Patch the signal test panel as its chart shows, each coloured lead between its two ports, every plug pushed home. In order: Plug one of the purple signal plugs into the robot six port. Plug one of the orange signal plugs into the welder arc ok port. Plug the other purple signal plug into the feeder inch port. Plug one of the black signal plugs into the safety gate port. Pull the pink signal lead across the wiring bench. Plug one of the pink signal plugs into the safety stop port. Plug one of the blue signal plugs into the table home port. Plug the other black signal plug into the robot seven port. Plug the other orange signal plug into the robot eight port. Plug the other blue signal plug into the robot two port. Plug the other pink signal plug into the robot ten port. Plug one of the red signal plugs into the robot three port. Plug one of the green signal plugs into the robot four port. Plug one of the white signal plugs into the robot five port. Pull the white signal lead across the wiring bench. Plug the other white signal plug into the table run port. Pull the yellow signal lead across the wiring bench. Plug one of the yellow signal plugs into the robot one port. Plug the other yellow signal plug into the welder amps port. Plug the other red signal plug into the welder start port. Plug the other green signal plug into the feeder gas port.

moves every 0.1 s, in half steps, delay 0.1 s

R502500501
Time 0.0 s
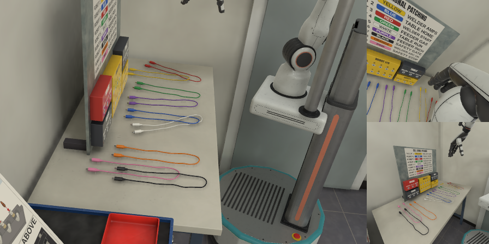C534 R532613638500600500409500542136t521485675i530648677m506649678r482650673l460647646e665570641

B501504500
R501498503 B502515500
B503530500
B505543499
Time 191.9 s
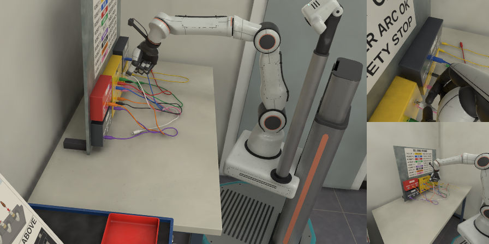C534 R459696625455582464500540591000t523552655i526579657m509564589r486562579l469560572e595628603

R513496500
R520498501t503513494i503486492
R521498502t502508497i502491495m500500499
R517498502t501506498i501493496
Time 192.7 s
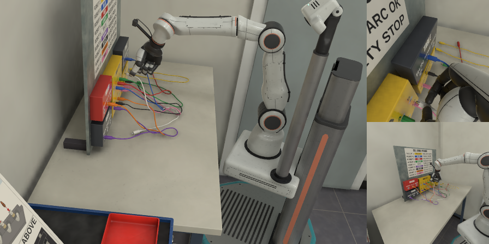C534 R463696625454581464500540591000t524552655i526579657m509564588r486562579l469560572e599627602

hold
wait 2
R493504501498498499500
R485508504
R483506503498498499500
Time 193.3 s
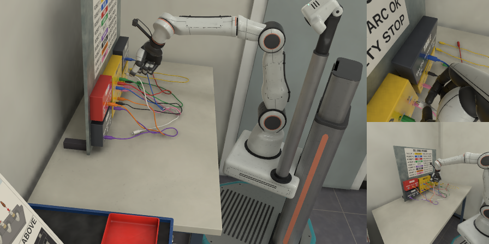C534 R463696625455581464500541591000t524552655i526579657m509564588r486562579l469560572e598627602

R486502502500498500500
R488498501
R491498500
hold
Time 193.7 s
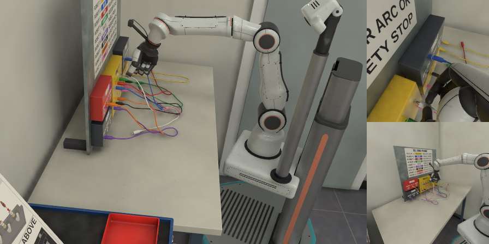C534 R459697626456582463499541591000t524552655i526579657m509564588r486562579l469560572e594628603

R499496502t502508497i501491495m500500501
Rt503510496i502489494
Rt503511495i502488493
Rt503515493i503485491r500500501l501500501
Rt505522489i505478486
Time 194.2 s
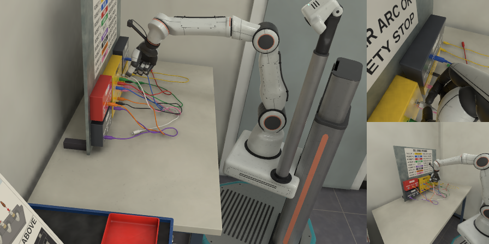C534 R459697626456582463499541591000t523552655i526579657m509564589r486562579l469560572e594629603

R497496501t505523488i505477485
R496494500t505524487r500500499
Ri505477484
R494494499
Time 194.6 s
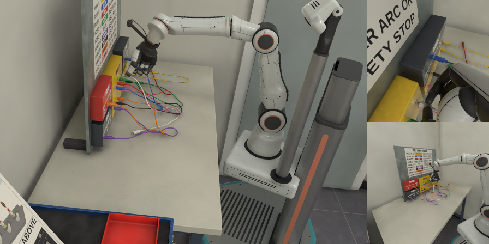C534 R458697626456582463499541591000t523552655i526579657m509564589r486561580l469560573e594629603

R492492498
R490492497
R488492497
R484492497
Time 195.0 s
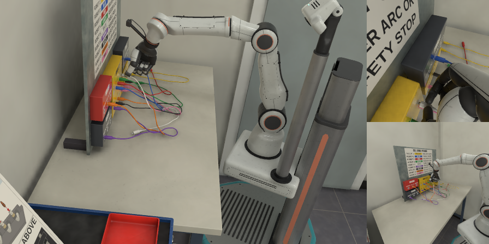C534 R458697626456582463500541591000t522553655i526579657m509564589r486561580l469560572e593629603

R481492497i505477485
R481494497
R484494497
R484494497
